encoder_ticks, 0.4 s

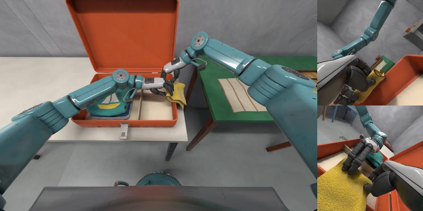R joints 89 19 -76 58 111 -70 -58, 595 -53 105, -4 7 -100, 0 100 7, 2, tips 18 41 123, 21 60 126, 3 56 125. L joints 67 28 -68 84 127 -40 -74, 519 -47 104, 5 -63 -78, 1 78 -63, 3, tips 15 -42 122, 22 -60 126, 3 -60 126. Torso joints 229. Base. Head 0 54. Camera 174 0 492, 58 0 -81, 0 -100 0
3061,2270,1181,2706,3308,1251,1384,2,18,41,123,21,60,126,3,56,125,2815,2362,1272,3007,3489,1595,1210,3,15,-42,122,22,-60,126,3,-60,126,229,0,0,2048,2049,2668

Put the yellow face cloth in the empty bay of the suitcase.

3063,2226,1140,2681,3302,1283,1394,0,21,78,101,20,29,110,5,43,118,2778,2389,1297,3003,3504,1567,1165,0,21,-76,101,19,-32,111,5,-44,117,229,0,0,2048,2047,2667
